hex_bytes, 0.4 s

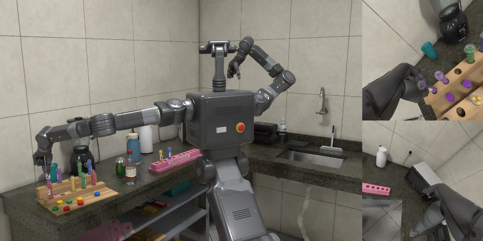R 321 141 2062, 0 100 0, -40 0 92, 96, tips 15 -12 123, 21 106 124, 4 106 125, -13 107 122, -28 104 102. L -652 542 1536, 0 100 0, 59 0 -80, 14, tips 16 -33 125, 24 -62 125, 7 -61 125, -10 -40 61, -21 -39 55. Base. Camera 681, 0 19 98, 100 1 0

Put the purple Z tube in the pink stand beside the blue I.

80080080080080080000080080080080080080080080080080080080080080080088E7F43E88088017E6FFF8008008007F580E7F77FA80D7FF8027F67D87F77F37E7800800800
